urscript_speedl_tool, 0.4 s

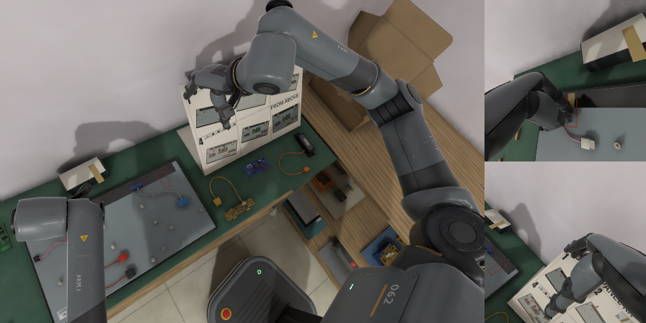R 5 459 353, 0 100 0, -74 0 68, 96, tips 17 -13 122, 29 106 124, 6 107 125, -18 107 121. L -334 699 113, 14 97 -18, 91 -20 -37, 0, tips 15 -38 123, 24 -49 124, 6 -44 66, -13 -42 59. Base. Camera 733, 16 89 43, 98 -18 0

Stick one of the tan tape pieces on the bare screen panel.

speedl(in_tool([0.000, 0.000, 0.000, 0.00, 0.00, 0.00]), a=5) # right
rq_move(0) # right
set_thumb([0.000, 0.000, 0.000]) # right
set_index([0.000, 0.000, 0.000]) # right
set_middle([0.000, 0.000, 0.000]) # right
set_ring([0.000, 0.000, 0.000]) # right
speedl(in_tool([0.002, 0.000, 0.011, -0.01, 0.00, -0.02]), a=5) # left
rq_move(255) # left
set_thumb([0.000, 0.000, 0.000]) # left
set_index([0.000, 0.000, 0.000]) # left
set_middle([0.000, 0.000, 0.000]) # left
set_ring([0.000, 0.000, 0.000]) # left
set_base([0.000, 0.000, 0.000])
